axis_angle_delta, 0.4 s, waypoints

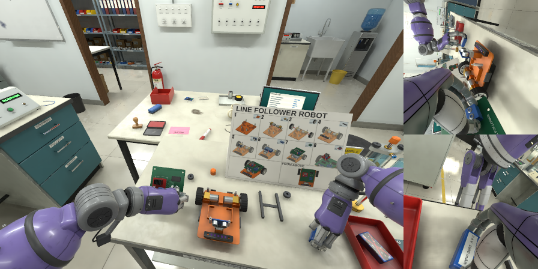R 291 -404 23, 0 0 -100, -61 79 0, 67, tips 15 7 125, 24 88 125, 6 89 125, -10 40 63. L 438 28 97, 67 -23 -71, 32 95 0, 21, tips 14 -29 124, 23 -65 125, 6 -65 125, -10 -43 56. Base. Camera 148 -14 560, 78 -13 -61, -16 -99 0

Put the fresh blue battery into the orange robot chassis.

right position: 0.0 0.0 0.8; gripper: 5.2; thumb: 0.2 2.4 -0.2; index: -0.1 -1.4 0.0; middle: 0.0 -1.3 -0.1; ring: 0.0 0.0 -0.5
left position: 0.0 0.0 0.0; rotation: 0.48 -0.88 -0.05 0.1; gripper: 0.6; thumb: 0.2 -2.1 -0.7; index: -0.1 1.1 -0.3; middle: 0.0 0.9 -0.4; ring: 0.0 0.1 0.1
base: 0.0 0.0 0.0
